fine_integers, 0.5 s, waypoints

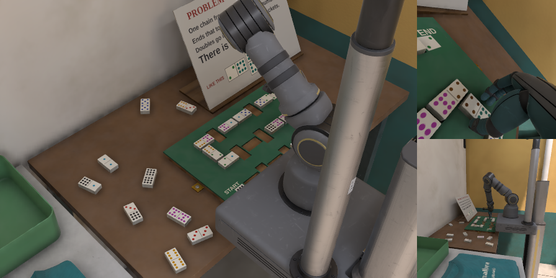R 280 -275 36, 0 0 -100, 1 -100 0, 33, tips 13 17 104, 18 63 105, 3 63 105. Base. Camera -298 670 1017, 51 -50 -70, -70 -71 0
28050,-27509,3599,31392,199,-25,3312,1260,1723,10431,1756,6265,10501,350,6326,10459,0,0,0

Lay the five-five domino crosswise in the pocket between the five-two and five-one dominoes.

33076,-22210,6581,31338,1776,9,7200,1259,-283,10435,1757,8163,10504,349,8214,10463,24,1,-3
